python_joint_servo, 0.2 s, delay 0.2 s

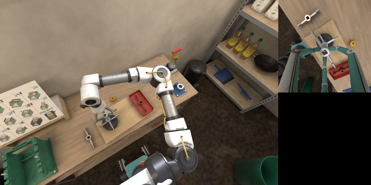R joints 106 22 -87 98 -80 95 -48, 467 35 192, -1 0 -100, 57 -82 -1, 30, tips 0 -21 198, 19 11 199, -18 11 198. Torso joints 267. Camera 132 -36 1002, 41 -23 -88, -48 -88 0
arm.servo_j([1.852, 0.379, -1.523, 1.707, -1.395, 1.661, -0.833])
arm.gripper.move(0.030)
arm.move_thumb(0.000, -0.021, 0.198)
arm.move_index(0.019, 0.011, 0.199)
arm.move_middle(-0.018, 0.011, 0.198)
torso.move(0.267)

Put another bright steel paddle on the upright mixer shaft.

arm.servo_j([1.784, 0.385, -1.565, 1.734, -1.466, 1.602, -0.816])
arm.gripper.move(0.015)
arm.move_thumb(0.000, -0.004, 0.193)
arm.move_index(-0.005, -0.005, 0.189)
arm.move_middle(0.006, -0.003, 0.189)
